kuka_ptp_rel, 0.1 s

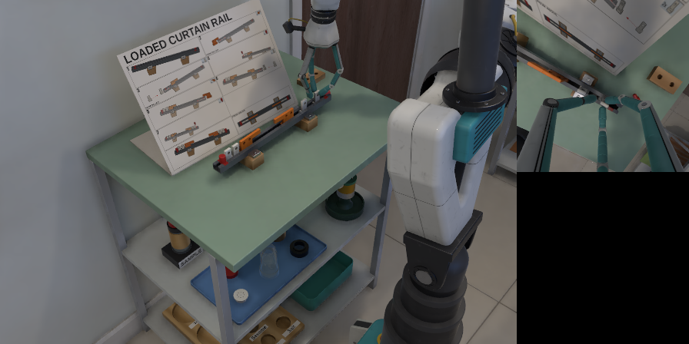R joints 125 65 -120 110 -83 80 -44, 491 -286 77, 6 1 -100, -7 -100 -1, 17, tips 0 -21 200, 11 6 200, -11 5 199. Torso joints 255. Camera -194 716 864, 50 -56 -66, -77 -64 -4

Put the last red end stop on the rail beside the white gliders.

PTP_REL {A1 -0.48, A2 3.88, A3 0.40, A4 -0.22, A5 0.61, A6 -2.30, A7 -0.80}
GRIP(32.1)
SET_thumb({thumb_x 0.0, thumb_y 1.7, thumb_z 0.0})
